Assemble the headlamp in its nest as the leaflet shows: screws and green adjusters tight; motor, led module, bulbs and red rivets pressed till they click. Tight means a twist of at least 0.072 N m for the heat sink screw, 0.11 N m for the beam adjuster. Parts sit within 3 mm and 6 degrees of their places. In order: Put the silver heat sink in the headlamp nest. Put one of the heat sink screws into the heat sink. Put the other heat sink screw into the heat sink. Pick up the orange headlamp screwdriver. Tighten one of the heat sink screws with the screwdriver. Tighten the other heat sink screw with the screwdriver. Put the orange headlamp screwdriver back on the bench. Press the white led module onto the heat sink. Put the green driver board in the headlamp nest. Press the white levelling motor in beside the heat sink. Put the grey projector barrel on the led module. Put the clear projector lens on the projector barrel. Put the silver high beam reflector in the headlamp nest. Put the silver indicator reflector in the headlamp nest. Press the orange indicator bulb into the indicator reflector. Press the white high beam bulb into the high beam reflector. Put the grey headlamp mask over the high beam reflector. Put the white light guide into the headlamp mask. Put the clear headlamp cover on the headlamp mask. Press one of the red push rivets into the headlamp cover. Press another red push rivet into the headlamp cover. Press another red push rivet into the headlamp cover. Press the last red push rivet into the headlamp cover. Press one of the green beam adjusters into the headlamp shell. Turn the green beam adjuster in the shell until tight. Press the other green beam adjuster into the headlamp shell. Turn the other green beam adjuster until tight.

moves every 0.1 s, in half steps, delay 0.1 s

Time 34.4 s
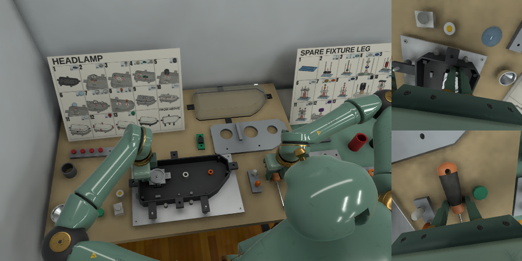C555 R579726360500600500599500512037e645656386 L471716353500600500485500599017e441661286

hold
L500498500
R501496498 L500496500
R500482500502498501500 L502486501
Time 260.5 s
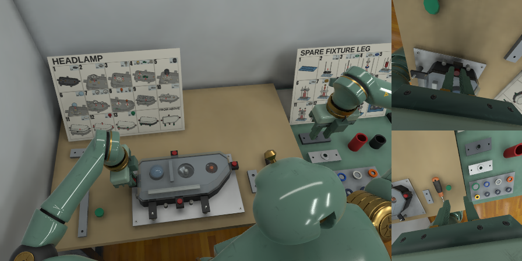C555 R600677370500600501599500515032e668643359 L462711347517598503485499599014e425666279

L500506500
L500500500
hold
hold
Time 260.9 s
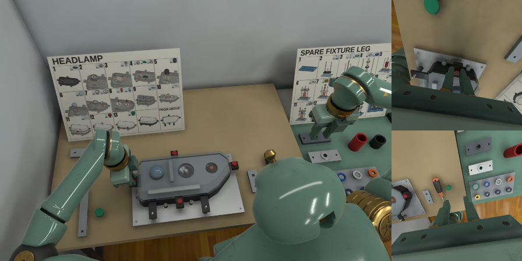C555 R600677371500600500599500515032e668643359 L462711347518598503486500599014e425666279

hold
L500500500500500500515
L500500500500500500510
hold
hold
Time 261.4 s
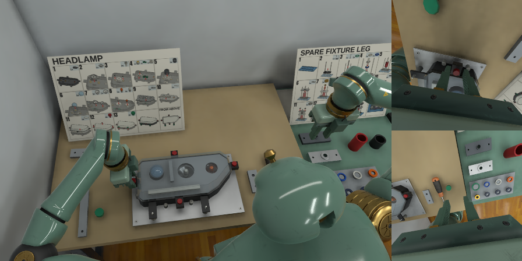C555 R600677371500600500599500515032e668643359 L462711348518598503486500599024e425666279

L501488498
L501472498
L493458504499500504500
L477450514499500510500
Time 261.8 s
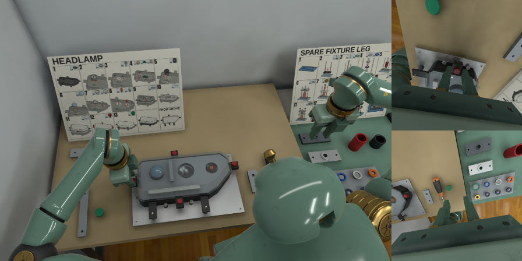C555 R600677371500600500599500515032e668643359 L462708347518598503486500599024e425665279

L463462525497500516500
L454484530496500522500
L458502527496500520500
L474512517498500512500
